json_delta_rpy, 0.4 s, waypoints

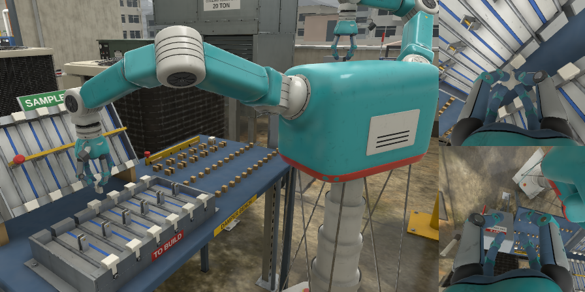R 270 -197 397, 1 0 -100, 0 100 0, 40, tips 0 -27 123, 26 0 123, 0 26 123, -26 0 123. L 164 732 125, 1 0 -100, -50 86 -1, 21, tips 0 16 122, 14 0 121, 0 -18 122, -14 0 122. Base. Camera -651 765 488, 85 -40 -34, -43 -90 -1

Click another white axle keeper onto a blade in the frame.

{"right": {"position": {"x": 0.4, "y": -0.9, "z": 0.5}, "rotation": {"roll": -0.2, "pitch": 0.4, "yaw": 0.1}, "thumb": {"thumb_x": 0.0, "thumb_y": -0.2, "thumb_z": 0.3}, "index": {"index_x": 0.3, "index_y": 0.0, "index_z": 0.1}, "middle": {"middle_x": 0.0, "middle_y": 0.3, "middle_z": 0.1}, "ring": {"ring_x": -0.3, "ring_y": 0.0, "ring_z": 0.1}}, "left": {"position": {"x": -39.4, "y": 65.6, "z": -14.0}, "rotation": {"roll": 0.6, "pitch": 0.1, "yaw": -0.1}, "grip": 0.05, "thumb": {"thumb_x": 0.0, "thumb_y": -35.4, "thumb_z": -31.8}, "index": {"index_x": -43.0, "index_y": 0.0, "index_z": -46.0}, "middle": {"middle_x": 0.0, "middle_y": 46.0, "middle_z": -51.0}, "ring": {"ring_x": 43.5, "ring_y": 0.0, "ring_z": -49.3}}, "base": {"forward": -0.7, "left": 0.0, "turn_left": 0.0}}
